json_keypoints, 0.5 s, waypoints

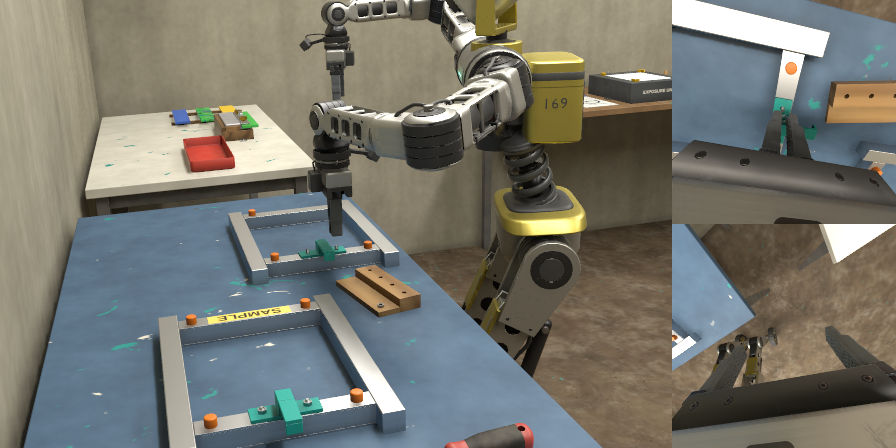R 403 -405 228, 0 0 -100, 0 -100 0, 110. L 361 257 78, 0 0 -100, -29 96 0, 9. Base. Camera 221 1638 533, 10 -95 -31, -100 -9 -5
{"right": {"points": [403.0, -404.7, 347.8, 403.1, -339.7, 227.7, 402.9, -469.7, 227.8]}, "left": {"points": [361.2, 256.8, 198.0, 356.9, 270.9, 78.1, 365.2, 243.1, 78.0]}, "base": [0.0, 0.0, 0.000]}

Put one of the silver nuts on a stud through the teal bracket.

{"right": {"points": [402.9, -404.6, 347.8, 403.0, -339.7, 227.8, 402.8, -469.7, 227.9]}, "left": {"points": [362.1, 254.8, 188.8, 358.7, 264.6, 68.9, 365.2, 245.4, 68.8]}, "base": [-0.1, 0.0, 0.000]}
